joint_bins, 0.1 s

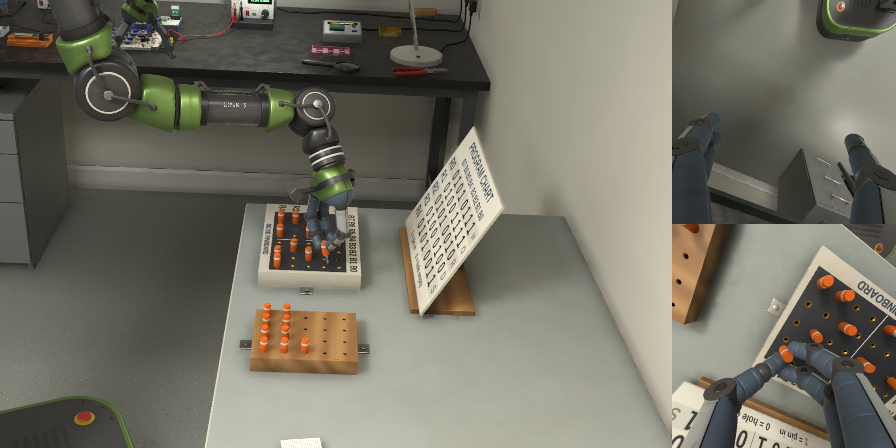R joints 9 11 74 -39 -73 -103, 535 -362 84, 0 0 -100, -21 98 0, 0, tips 0 -6 143, 12 13 147, -12 0 142. L joints 41 33 50 -27 -113 -45, 442 594 138, 0 0 -100, -100 0 0, 126, tips 0 75 145, 12 -74 147, -12 -74 147. Torso joints 845. Base. Camera -85 -1659 895, 39 79 -47, 91 -41 5

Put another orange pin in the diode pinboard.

128 128 126 128 129 130 0 128 126 129 128 127 127 128 128 128 128 128 128 128 128 128 255 128 128 128 128 128 128 128 128 128 128 128 128 128
